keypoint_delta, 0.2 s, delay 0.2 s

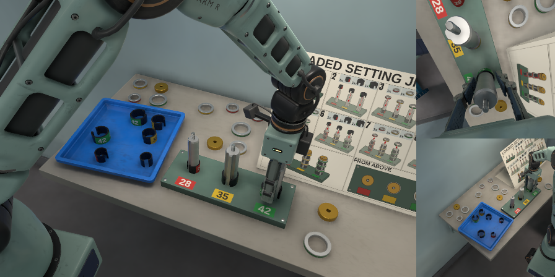R 160 594 469, 1 100 -1, 43 0 90, 56. Base. Camera 653, 2 70 72, 100 -2 0

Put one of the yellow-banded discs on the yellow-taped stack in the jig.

R499432500
